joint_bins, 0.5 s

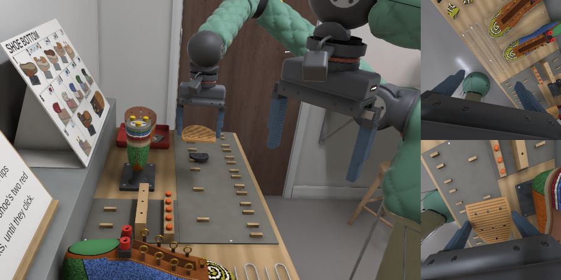R joints 6 117 -5 123 -66 74 -15, 548 -524 158, 3 4 -100, 68 -74 -1, 88. L joints 115 14 -91 82 -67 98 -111, 769 -116 318, 0 0 -100, 0 -100 0, 110. Torso joints 529. Camera 1215 81 524, -70 -59 -40, -67 73 10

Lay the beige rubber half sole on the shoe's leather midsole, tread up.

145 124 108 88 127 152 68 181 128 128 128 128 128 128 128 255 128
